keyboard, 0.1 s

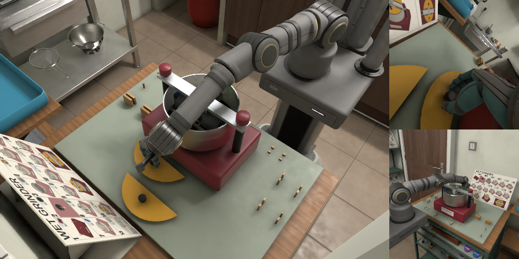R -121 786 463, 7 99 -11, -57 13 81, 32, tips 13 17 105, 20 61 106, 5 61 105. Base. Camera 828, 0 81 59, 100 0 0

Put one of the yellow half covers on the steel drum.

> x9 thumb 0 1 0 index 0 -1 0 middle 0 -1 0
